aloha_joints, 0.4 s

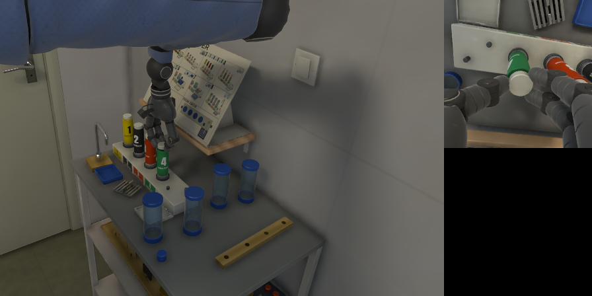R joints 88 32 -110 92 -67 -7 83, 817 -175 183, 8 0 -100, 40 92 3, 20, tips 0 -21 176, 15 22 177, -15 20 177. Torso joints 920. Base. Camera -124 -708 814, 81 28 -51, 37 -92 8
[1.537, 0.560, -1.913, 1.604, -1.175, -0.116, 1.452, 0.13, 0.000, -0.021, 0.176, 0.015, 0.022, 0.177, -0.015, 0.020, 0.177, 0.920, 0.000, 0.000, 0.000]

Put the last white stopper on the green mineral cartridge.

[1.540, 0.562, -1.909, 1.606, -1.181, -0.113, 1.460, 0.19, 0.000, -0.026, 0.176, 0.015, 0.027, 0.177, -0.015, 0.025, 0.177, 0.920, 0.000, 0.000, 0.000]
